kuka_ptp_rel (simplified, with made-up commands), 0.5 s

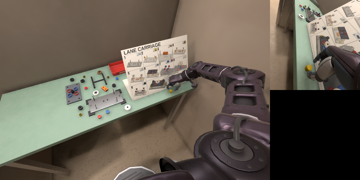R joints 59 68 -93 53 146 -51 -93, 450 -457 33, 0 0 -100, 67 74 0, 18, tips 13 18 104, 13 61 105, 5 36 63, -8 33 55, -18 33 50. Torso joints 730. Base. Camera 119 -37 625, 56 -27 -78, -44 -90 0

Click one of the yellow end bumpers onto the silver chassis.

PTP_REL {A1 -2.82, A2 -2.40, A3 1.35, A4 -3.83, A5 1.72, A6 -0.29, A7 -2.71}
GRIP(18.2)
